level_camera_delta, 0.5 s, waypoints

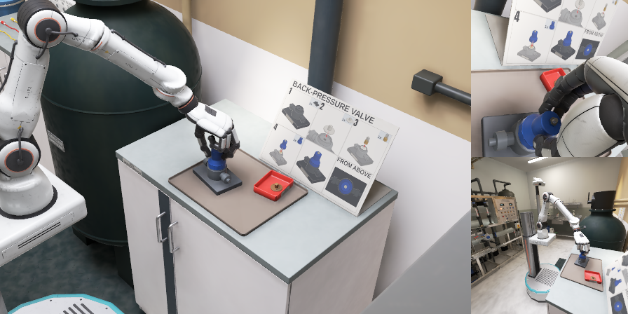R -44 1082 1510, 1 100 -1, 100 -1 -4, 30, tips 22 42 175, 33 94 177, 9 93 177, -14 57 91, -30 56 82. Camera 2055, 1 59 81, 100 -2 0

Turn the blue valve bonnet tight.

R501499501501543500483t502525492i499487496m499485494r500501492l501502494
